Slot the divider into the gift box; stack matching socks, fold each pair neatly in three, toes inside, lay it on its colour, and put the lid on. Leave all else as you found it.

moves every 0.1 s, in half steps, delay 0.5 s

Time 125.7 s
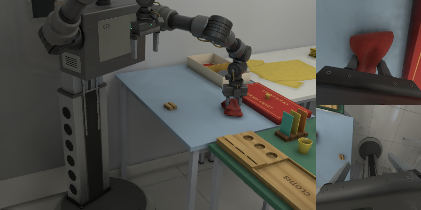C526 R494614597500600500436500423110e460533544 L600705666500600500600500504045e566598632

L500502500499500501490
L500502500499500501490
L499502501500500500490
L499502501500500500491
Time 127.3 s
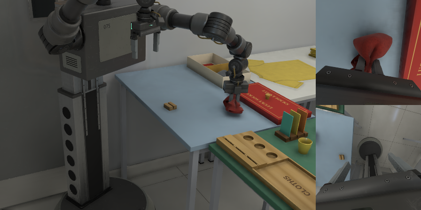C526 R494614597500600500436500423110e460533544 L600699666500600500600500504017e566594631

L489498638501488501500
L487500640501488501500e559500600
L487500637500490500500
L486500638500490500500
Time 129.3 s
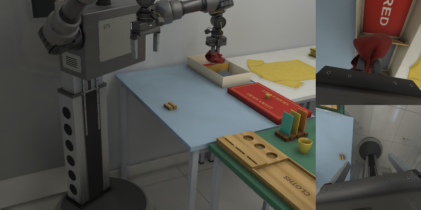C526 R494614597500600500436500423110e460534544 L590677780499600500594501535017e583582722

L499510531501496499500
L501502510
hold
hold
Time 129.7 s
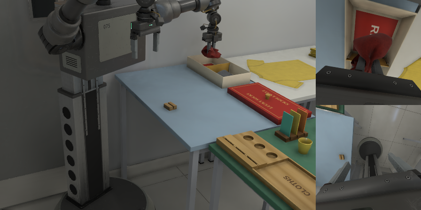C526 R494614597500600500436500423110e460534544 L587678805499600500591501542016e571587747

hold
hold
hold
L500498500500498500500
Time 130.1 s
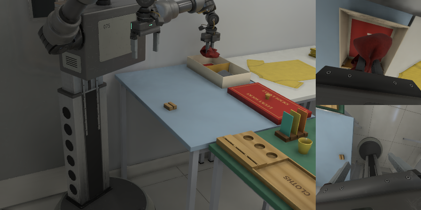C526 R494614597500600500436500423110e460534544 L587680811500600500590500544016e564591756

hold
L499498501
hold
hold
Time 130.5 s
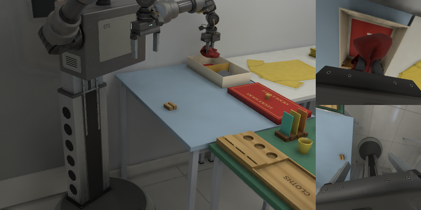C526 R494614597500600500436500423110e460533544 L587680811500600500590500544016e564591756

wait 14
L499516499
L499534499
L499558499
L499572499
L499576499
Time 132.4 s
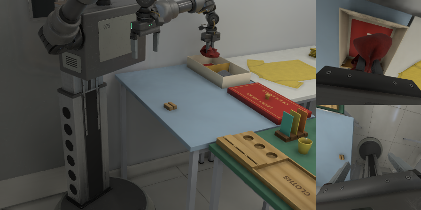C526 R494614597500600500436500423110e460533544 L587680811500600500590500544016e564591756

L500570500
L500556500
L500540500500500500540
L500522500500500500540
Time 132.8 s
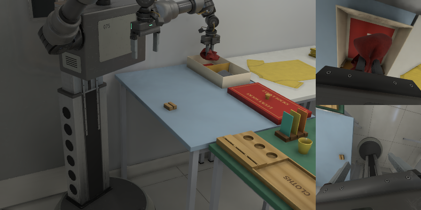C526 R494614597500600500436500423110e460533544 L587686811500600500590500544016e564593757

L500508500500500500540
L499500499500500500540
L499498499500500500534
hold
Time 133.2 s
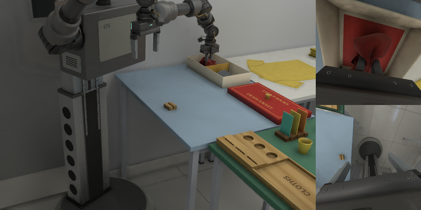C526 R494614597500600500436500423110e460533544 L587700811500600500590500544016e561599760

hold
hold
L500496500
L500474500
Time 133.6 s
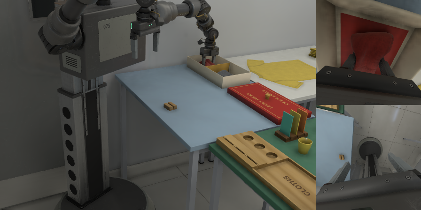C526 R494614597500600500436500423110e460533544 L587703811500600500590500544065e560600761

L500450500
L500434500
L500434500500500500460
L499454499500500500460
L500474500500500500460
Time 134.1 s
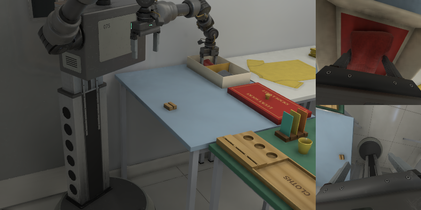C526 R494614597500600500436500423110e460534544 L587702811500600500590500544085e560600761

L500492500500500500460
L500496500500500500460
L499498499500500500471
L499502499
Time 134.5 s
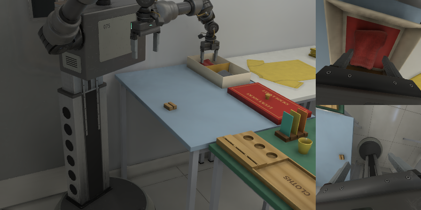C526 R494614597500600500436500423110e460533544 L587692811500600500590500544085e563596758

L500520500
L500538500
L499548501
L499544501
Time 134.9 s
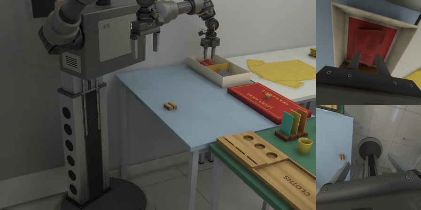C526 R494614597500600500436500423110e460533544 L587688811500600500590500544035e564594758

L500530500
L500514500500500500540
L500504500500500500540
L499500499500500500540
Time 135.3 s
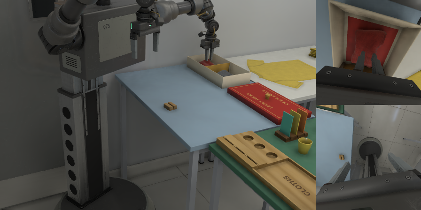C526 R494614597500600500436500423110e460533544 L587692811500600500590500544020e563596758

L499500499500500500540
L500500500500500500532
hold
hold
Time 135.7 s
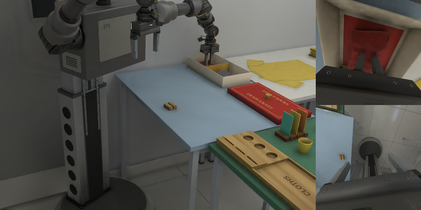C526 R494614597500600500436500423110e460533544 L587698811500600500590500544020e561598760

hold
hold
hold
hold
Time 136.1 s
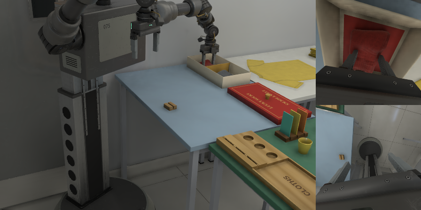C526 R494614597500600500436500423110e460533544 L587699811500600500590500544067e561598760

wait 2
L499474499
L500444497500502500485
L505410490500510500500
L511394476500520500500
L525402444500530500500
L542428413500538500500e566458404
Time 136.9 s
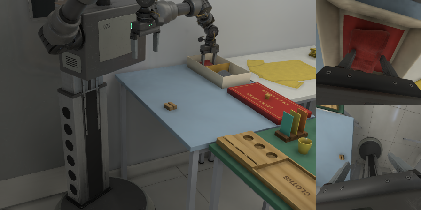C526 R494614597500600500436500423110e460533544 L587698811500600500590500544070e561599760

L556462389500544500500
L560486379499544501500e562478384
L559498375499544501500e550478389
L559500375499544501500e541480391
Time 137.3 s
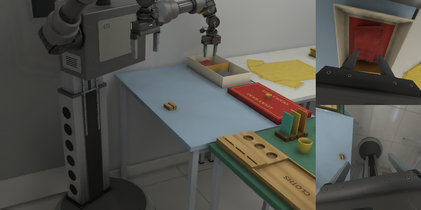C526 R494614597500600500436500423110e460533544 L588681808500600500593500536055e566592755

L558500376500544500500e536490391
L560498377500542500500e529494392
L559500378500542500500e523504398
L562500375500542500500
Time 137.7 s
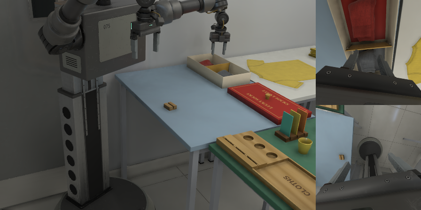C526 R494614597500600500436500423110e460533544 L599674787500600500600500509055e578585735

L560500377500544500500
L559498375499544501500
L559498378499542501500
L560498377500542500500
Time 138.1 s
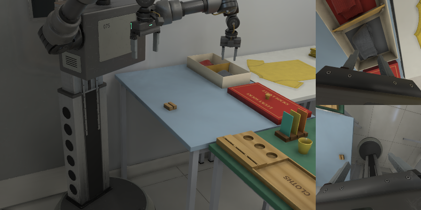C526 R494614597500600500436500423110e460533544 L610674763500600500598500480055e585582714

L560500377499542499500
L559500378499542499500
L560498379500544500500
L560498379500544500500
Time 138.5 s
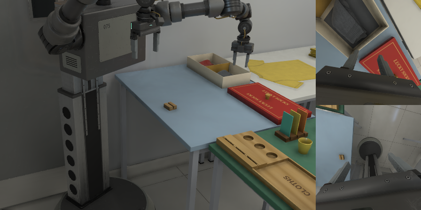C526 R494614597500600500436500423110e460533544 L622674739499600500588501452055e588583695

L557500382500542500500
L553500392499538499500
L542500413499530499500
L529498440499520499500
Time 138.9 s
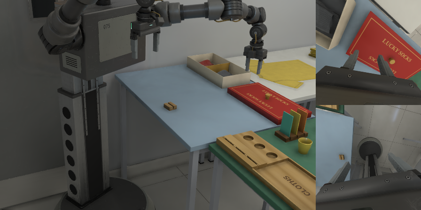C526 R494614597500600500436500423110e460533544 L633675715500600500571500429055e587584681

L515498470
L506498489499504499500
L500500500
hold
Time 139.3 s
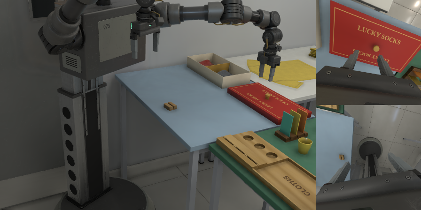C526 R494614597500600500436500423110e460533544 L644674693500600500548501413055e587587676

hold
L500516500
L500536500
L499558501
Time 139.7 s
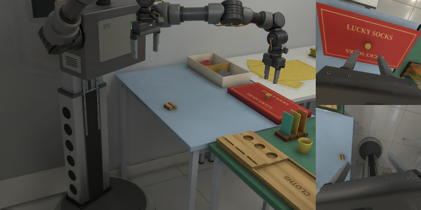C526 R494614597500600500436500423110e460533544 L647674687500600500542500409055e587589677

L499570501
L501576501
L500572500
L500558500500502500500
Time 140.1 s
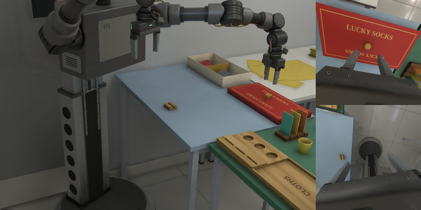C526 R494614597500600500436500423110e460533544 L647676687500600500542500409055e587590677

L500542500500502500460
L500522500500500500460
L499508499500500500460
L500500500500500500460
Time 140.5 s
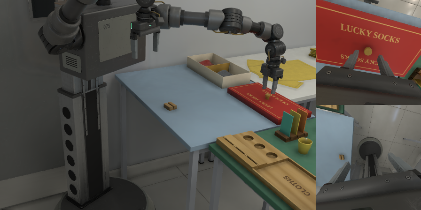C526 R494614597500600500436500423110e460533544 L647690687500600500543500409055e588599679

hold
hold
hold
hold
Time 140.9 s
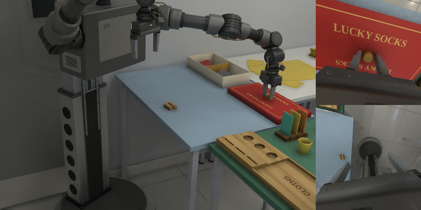C526 R494614597500600500436500423110e460533544 L647697687500600500542500409033e588606682

L500472500
L500442500
L497402503
L491382511
L474396546
L457428583e491430487
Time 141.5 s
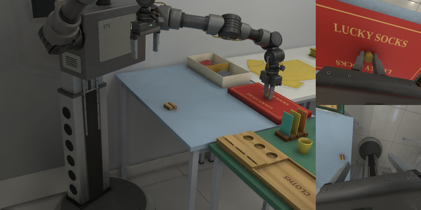C526 R494614597500600500436500423110e460533544 L647697687500600500542500409025e588606682

L443466615500498500500e496454504
L440486623e499470520
L437498629501498501500e503478538
L437500629
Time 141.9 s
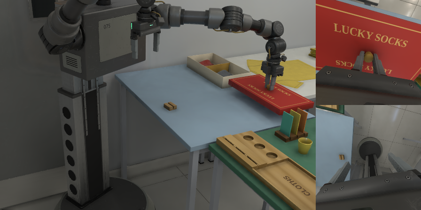C526 R494614597500600500436500423110e460533544 L647682688500600500542500409025e588594678

L435500627
L437498629
L438498628e499486579
L437498626500498500500e496486588
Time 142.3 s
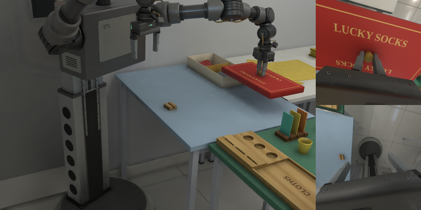C526 R494614597500600500436500423110e460533544 L637672707500600499542499409025e587584678

L435498625e493494590
L437498626
L437498626
L438498628
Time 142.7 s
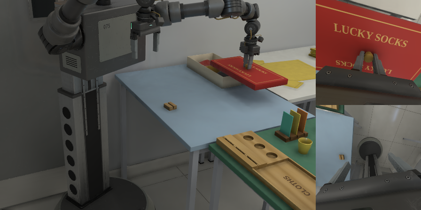C526 R494614597500600500436500423110e460534544 L625672732500600500542500409025e587582688

L440498623e469492608
L443500615500498500500
L452500590
L466500564
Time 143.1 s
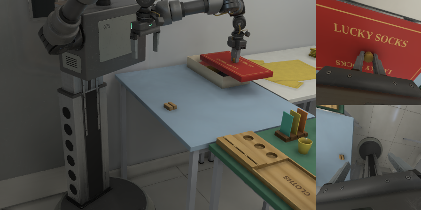C526 R494614597500600500436500423110e460534544 L613672757500600499543499410025e586581706

L483498532
L494498511
hold
hold
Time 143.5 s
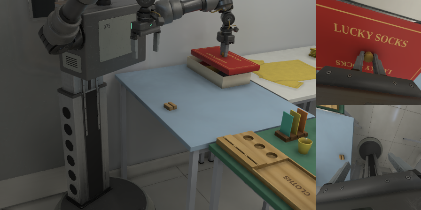C526 R494614597500600500436500423110e460533544 L602672781500600499543499410025e581581727

hold
L497498494504500496500
L495498488510500493500
L494498484513500491500
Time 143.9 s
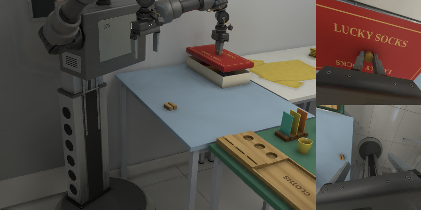C526 R494614597500600500436500423110e460533544 L597673789500600499544499410025e578582735

L492500486513500491500
L495508491
L496518498
L496522504
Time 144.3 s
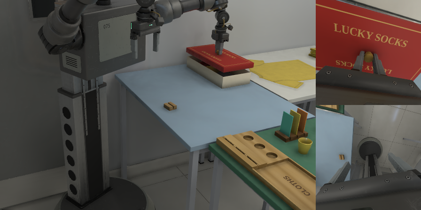C526 R494614597500600500436500423110e460533544 L597673789501600500544500410025e578582734

L495520507
L495512510
L495508510
L494506508497500497500
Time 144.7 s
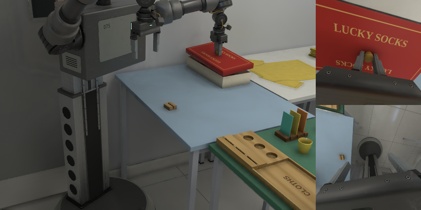C526 R494614597500600500436500423110e460533544 L596673786506599508544505410025e582582725

L497508506494500497500
L501508504494502497500
L507506505
L510504505499500499500
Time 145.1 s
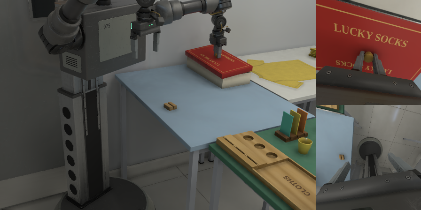C526 R494614597500600500436500423110e460533544 L596677788506600508544504410025e582585726

L513502505499500501500
L511504503497500506500
L507506502495500510500
L506510500494500511500
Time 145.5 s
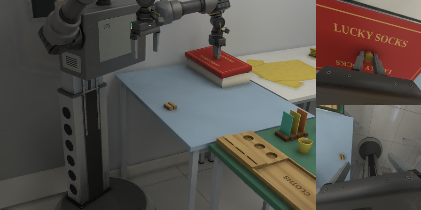C526 R494614597500600500436500423110e460533544 L595679789508600505543501410025e580586730

L501510499495500510500
L499510499497500506500
L496510496
L496506496
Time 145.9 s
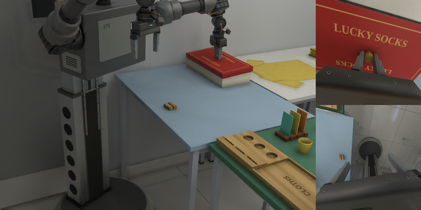C526 R494614597500600500436500423110e460533544 L597680790506600503543500410025e579586733

hold
hold
hold
L499504499
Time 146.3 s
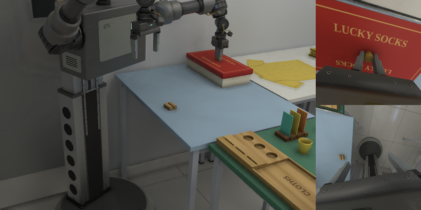C526 R494614597500600500436500423110e460533544 L598682790500600500543500410025e578588736

L499510496
L500514497
L499510499
hold
L499500499
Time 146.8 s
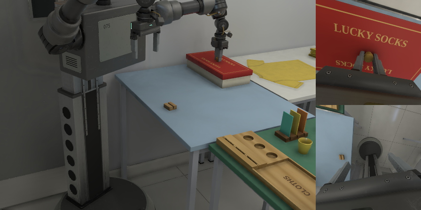C526 R494614597500600500436500423110e460533544 L597683790500600500543500410025e578589736

hold
hold
hold
L500500500500500500535
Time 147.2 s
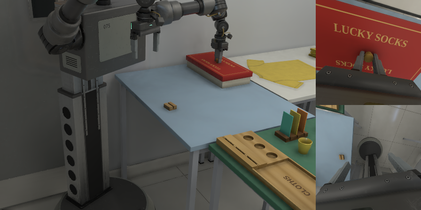C526 R494614597500600500436500423110e460533544 L598686789500600500543500410025e578590736

hold
hold
hold
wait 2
L499496499
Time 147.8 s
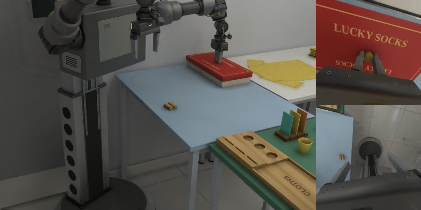C526 R494614597500600500436500423110e460533544 L597686789500600500543500410025e578590736

L499478499
L499456499
L497424497
L492402491
L476394476e503426462
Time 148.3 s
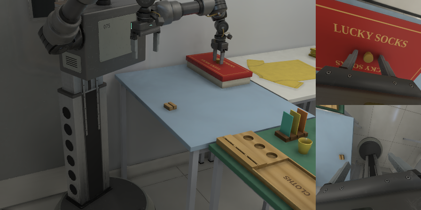C526 R494614597500600500436500423110e460533544 L598686789500600500543500410060e578590737

L456400459e502412446
L440420444e501414434
L432440438e504436431
L440460444e503452441
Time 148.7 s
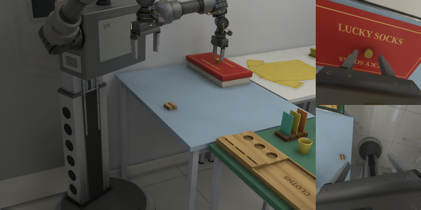C526 R494614597500600500436500423110e460533544 L597678789500600500543500410060e578586735

L455474457e497460459
L474488478e495472480
hold
hold
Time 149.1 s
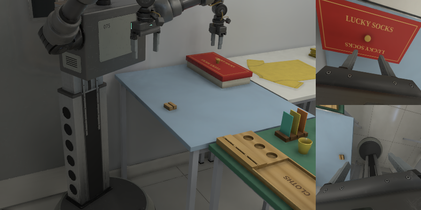C526 R494614597500600500436500423110e460534544 L590660782501600500543500410060e579571725

hold
hold
hold
hold
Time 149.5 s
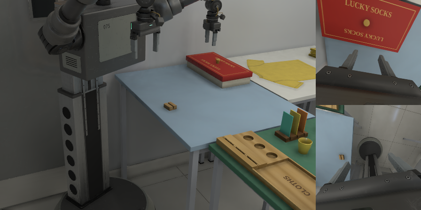C526 R494614597500600500436500423110e460533544 L581654774501600500543500410060e579562716

hold
hold
hold
hold
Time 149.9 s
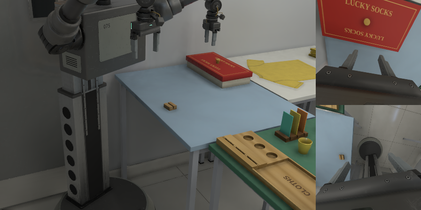C526 R494614597500600500436500423110e460533544 L581654774500600500543500410060e579562716

hold
hold
hold
hold
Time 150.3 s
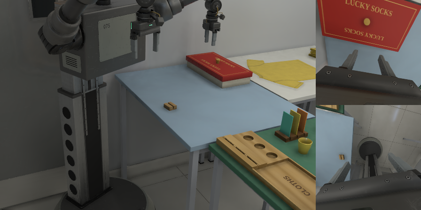C526 R494614597500600500436500423110e460533544 L581654774500600500543500410060e579562716

hold
hold
hold
hold
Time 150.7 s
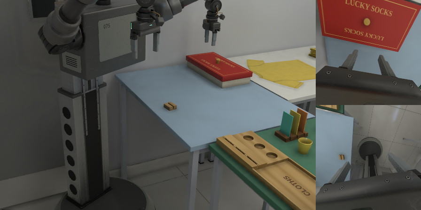C526 R494614597500600500436500423110e460533544 L581654774500600500543500410060e579562716

done
